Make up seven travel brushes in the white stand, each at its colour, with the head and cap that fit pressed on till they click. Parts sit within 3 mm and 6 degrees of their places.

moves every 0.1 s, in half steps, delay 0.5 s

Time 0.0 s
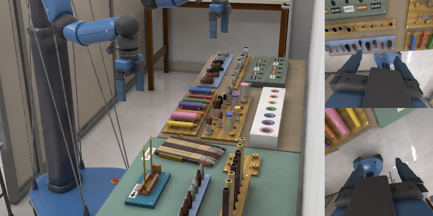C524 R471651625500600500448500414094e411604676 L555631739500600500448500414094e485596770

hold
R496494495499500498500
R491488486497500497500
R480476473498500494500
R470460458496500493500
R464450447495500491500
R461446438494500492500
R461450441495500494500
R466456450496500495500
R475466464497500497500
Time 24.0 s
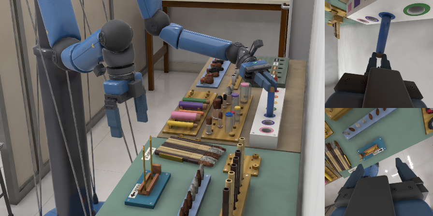C524 R479632520510599493445500416094e432602585 L588645621540524412591500541016e492607699

L500530500
L500528500
L500518500500500500510
L500510500
hold
hold
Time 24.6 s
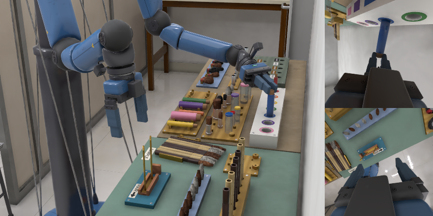C524 R479632520510599493446500416094e432602585 L588648621540524412591500541016e494607698

hold
hold
hold
L495486510
L489474521501502501503
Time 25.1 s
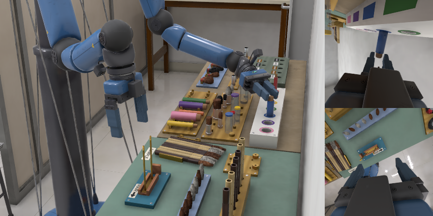C524 R479632520510599493446500416094e432602585 L588653621540524412591500541026e496606698

L476470527505508503500
L466472528511514503500
L465484521515520505500
L470496514519526507500
L471502510522530507500
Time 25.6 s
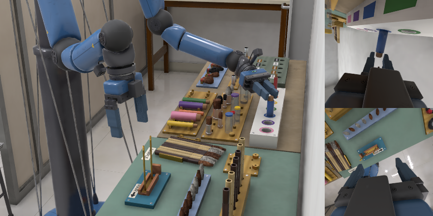C524 R479632520510599493445500416094e432602585 L588652622540524412591500541026e494607698

L471504510524530506500
L470504508525530504500
L468504507524528503500
L467506508524528500500
L470506508524530500500
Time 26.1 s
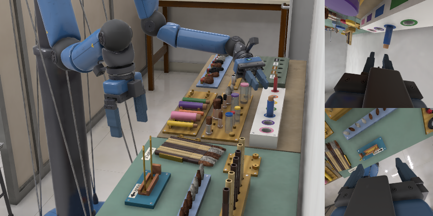C524 R479632520510599493445500416094e432602585 L580646628525536410596500527029e490608701

L470506508524530500500
L468508507524530497500
L470508505523530496500
L470506508524528494500
L470506508523528493500
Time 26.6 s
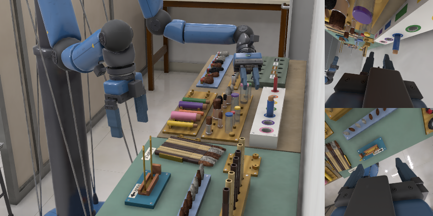C524 R479632520510599493446500416094e432602585 L571648631500557418600500500029e494607700

L468506507522530491500
L468508507522530491500
L470508508522528491500
L470508508522528488500
L470508508521528487500
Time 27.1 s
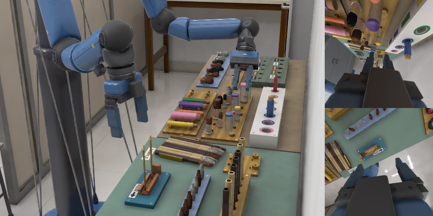C524 R479632520510599493446500416094e432602585 L563650633481574436596500472029e498605697

L470506508519530485500
L471506507519530485500
L471508507518528484500
L470508508517528482500
L470508508517528482500
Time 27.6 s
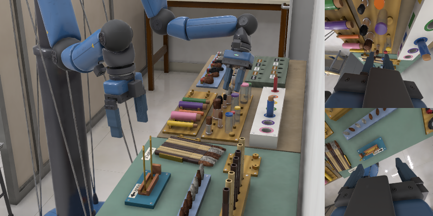C524 R479632520510599493445500416094e432602585 L555652635474588459585500447029e498605693

L471506507514528482500
L470506508512528481500
L471506507514528479500
L471508507513528478500
L471508507511530479500
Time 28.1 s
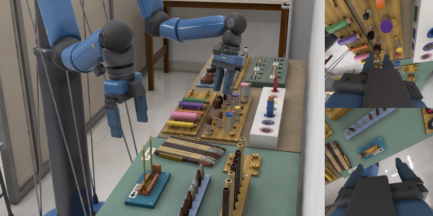C524 R479632520510599493445500416094e432602585 L546654637480596482567500426029e492606692

L470508508508530479500
L471506507507528478500
L473508508507528478500
L471508507506528476500
L471508507503528476500
